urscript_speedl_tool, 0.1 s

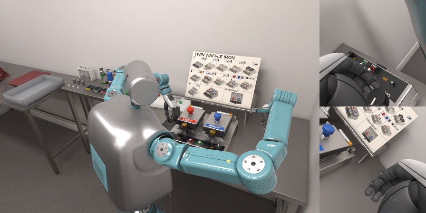R 392 618 749, 0 100 0, 27 0 96, 34, tips 15 22 125, 23 71 126, 6 71 125. L -6 743 1032, -13 99 -11, -66 0 76, 25, tips 16 -28 124, 23 -68 125, 5 -68 125. Base. Camera 909, -5 54 84, 100 9 0

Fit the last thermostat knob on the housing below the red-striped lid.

speedl(in_tool([0.000, 0.000, 0.000, 0.00, 0.00, 0.00]), a=5) # right
rq_move(164) # right
set_thumb([0.000, 0.000, 0.000]) # right
set_index([0.000, 0.000, 0.000]) # right
set_middle([0.000, 0.000, 0.000]) # right
speedl(in_tool([0.046, -0.165, 0.145, -0.09, 0.02, 0.50]), a=5) # left
rq_move(228) # left
set_thumb([0.000, 0.000, 0.000]) # left
set_index([0.000, 0.000, 0.000]) # left
set_middle([0.000, 0.000, 0.000]) # left
set_base([0.000, 0.000, 0.00])
